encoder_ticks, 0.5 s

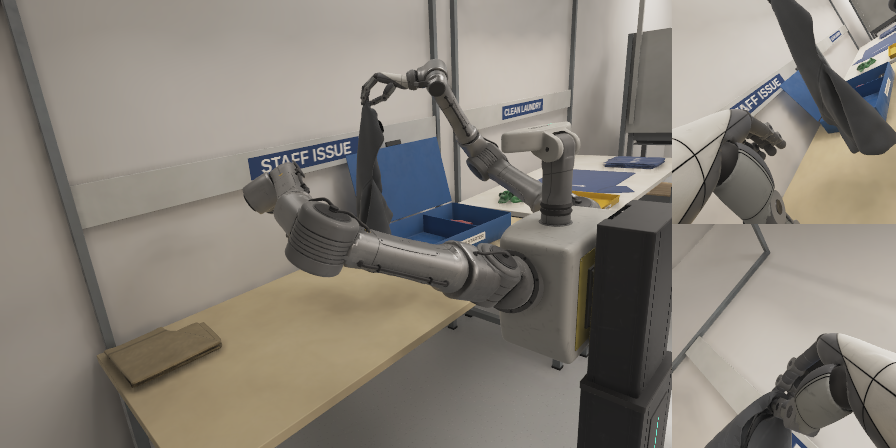R joints 98 43 -23 86 62 -73 26, 709 -83 1502, 58 41 -71, 58 41 71, 0, tips 18 49 132, 25 62 135, 7 61 135, -12 56 131. L joints 125 94 -107 104 145 -39 -32, 628 320 1202, 27 -32 -91, -59 69 -42, 99, tips 9 7 134, 25 -109 135, 6 -109 135, -11 -109 132. Torso joints 639. Base. Camera -348 971 1549, 74 -60 -29, -65 -75 -11
3163,2536,1792,3028,2749,1221,2344,0,18,49,132,25,62,135,7,61,135,-12,56,131,3468,3121,833,3234,3694,1605,1687,99,9,7,134,25,-109,135,6,-109,135,-11,-109,132,639,0,0,2048

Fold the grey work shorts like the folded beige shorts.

3164,2537,1792,3028,2749,1221,2345,0,20,68,123,22,46,128,6,53,132,-12,56,131,3468,3122,833,3235,3694,1606,1687,99,9,6,134,25,-108,135,6,-109,135,-11,-108,132,639,0,0,2048
